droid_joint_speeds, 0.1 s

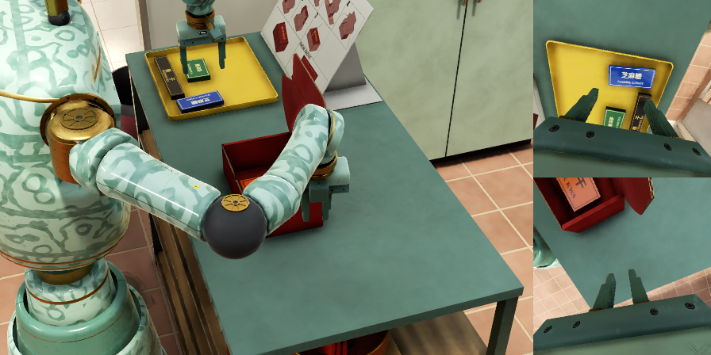R joints 97 60 -92 112 119 -96 3, 466 -264 166, 4 12 -99, 98 -21 1, 24. L joints 71 77 -74 112 109 -99 -28, 414 408 104, 0 3 -100, -100 6 0, 80. Torso joints 298. Base. Camera 41 -1409 1228, 22 75 -63, 96 -29 -2

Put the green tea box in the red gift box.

[0.00, 0.00, 0.00, 0.00, 0.00, 0.00, 0.00, 0.78, -0.22, 0.35, 0.09, -0.69, 0.11, 0.47, -1.28, 0.30, 0.000, 0.000, 0.000, 0.00]
